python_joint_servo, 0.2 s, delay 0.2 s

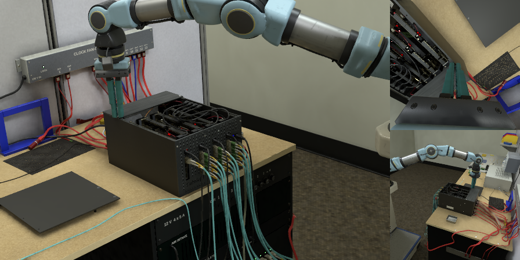R joints 55 62 -23 42 20 79 67, 489 -779 159, -1 0 -100, 67 -74 0, 4. Torso joints 595. Camera 1373 496 720, -62 -69 -37, -73 68 -6
arm.servo_j([0.966, 1.079, -0.402, 0.726, 0.352, 1.382, 1.173])
arm.gripper.move(0.004)
torso.move(0.595)

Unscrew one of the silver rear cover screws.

arm.servo_j([1.008, 1.069, -0.276, 0.724, 0.243, 1.370, 0.490])
arm.gripper.move(0.000)
